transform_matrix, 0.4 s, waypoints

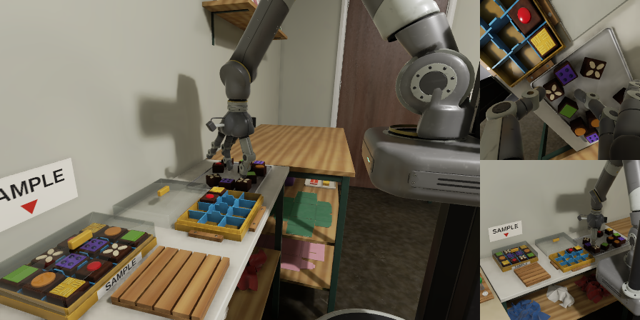R 513 -101 79, 3 -2 -100, 79 -61 4, 52, tips 0 -39 176, 30 121 160, 0 37 178, -30 123 158. Camera 241 657 336, 31 -91 -28, -95 -32 0
matrix: 0.608 0.793 0.033 0.513 0.794 -0.608 -0.016 -0.101 0.007 0.036 -0.999 0.079; gripper: 0.052; thumb: 0.000 -0.039 0.176; index: 0.030 0.121 0.160; middle: 0.000 0.037 0.178; ring: -0.030 0.123 0.158

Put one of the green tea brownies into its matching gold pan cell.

matrix: 0.920 0.393 0.016 0.491 0.393 -0.919 -0.033 -0.173 0.002 0.037 -0.999 0.062; index: 0.030 0.125 0.157; middle: 0.000 0.036 0.178; ring: -0.030 0.125 0.157
